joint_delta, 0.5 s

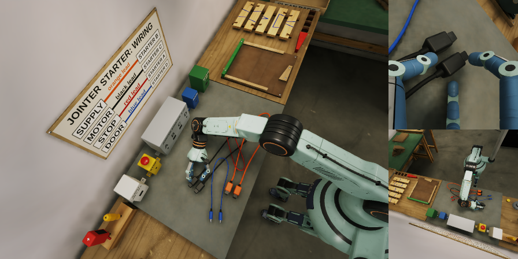R joints 1 61 62 -126 -78 132, 572 192 38, -21 79 -57, 95 31 9, 50, tips 0 -33 147, 29 16 147, -29 16 147. Torso joints 281. Base. Camera 416 275 908, 29 -31 -91, -87 -48 -11

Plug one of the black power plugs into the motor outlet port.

R490506503509515499483t500507499i493496499m508496499 B500500500
